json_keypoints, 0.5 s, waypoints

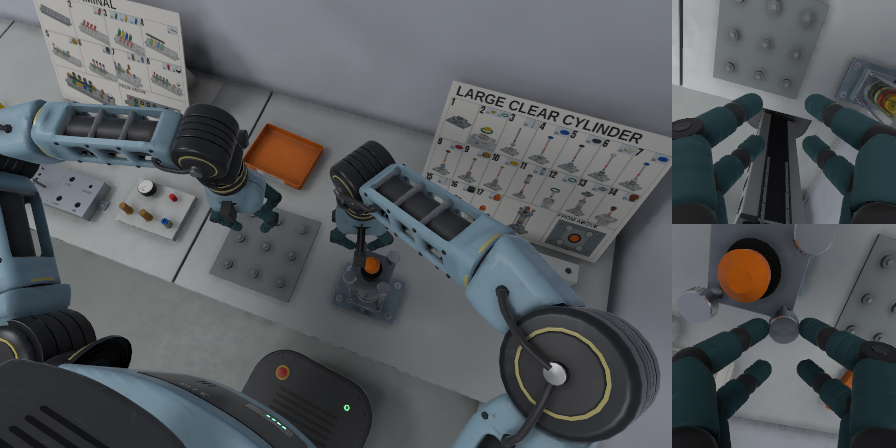R 441 -23 216, 0 0 -100, -38 92 0, 20, tips 19 -18 131, 19 18 131, -19 18 131, -19 -18 131. L 373 151 272, 0 0 -100, 38 -93 0, 30, tips 19 23 131, 19 -23 131, -19 -23 131, -19 23 131. Base. Camera 212 -122 886, 32 21 -93, 45 -89 -5
{"right": {"points": [441.0, -23.0, 335.8, 448.6, -41.3, 215.8, 433.3, -4.1, 215.8], "thumb": [18.6, -18.1, 130.5], "index": [18.6, 18.3, 130.5], "middle": [-18.6, 18.1, 130.5], "ring": [-18.6, -18.1, 130.5]}, "left": {"points": [373.3, 151.7, 391.7, 382.6, 128.3, 271.8, 363.9, 174.2, 271.6], "thumb": [18.6, 22.6, 131.2], "index": [18.6, -23.2, 131.4], "middle": [-18.6, -23.1, 131.4], "ring": [-18.6, 23.1, 131.4]}, "base": [0.0, 0.0, 0.000]}

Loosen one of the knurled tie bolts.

{"right": {"points": [439.1, -19.0, 335.2, 445.1, -27.5, 215.2, 432.5, -10.4, 215.2], "thumb": [18.6, -7.4, 126.1], "index": [18.6, 0.1, 122.9], "middle": [-18.6, -1.6, 122.9], "ring": [-18.6, 1.6, 122.9]}, "left": {"points": [373.2, 151.6, 391.7, 382.7, 128.0, 271.8, 363.8, 174.3, 271.6], "thumb": [18.6, 22.8, 131.3], "index": [18.6, -23.4, 131.4], "middle": [-18.6, -23.4, 131.4], "ring": [-18.6, 23.4, 131.5]}, "base": [-0.1, -0.1, 0.000]}
